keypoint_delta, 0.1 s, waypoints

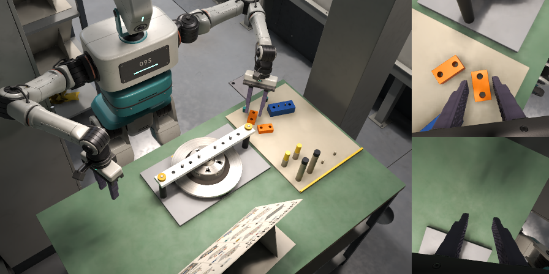R -267 1201 707, 0 100 0, -77 0 64, 45. L 244 1357 1189, -10 94 -32, -96 0 30, 45. Base. Camera 1414, 3 79 61, 100 -3 0

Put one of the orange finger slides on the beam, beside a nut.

R500500500500500499501500501 L500529501500501500500500499 B500500500
